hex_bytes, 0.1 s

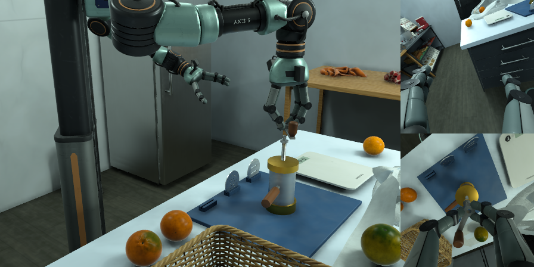R 187 289 904, 0 100 1, 91 0 40, 8, tips 0 -13 144, 12 14 146, -12 12 146. L 57 396 1670, 76 44 -48, -64 36 -68, 126, tips 0 75 145, 12 -74 147, -12 -74 147. Base. Camera 510, 0 33 95, 100 1 0

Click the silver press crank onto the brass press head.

7FF7F581D7ED7EC800FFF800800800800800800800800800800800800800800800000800800800800800800800800800800800800
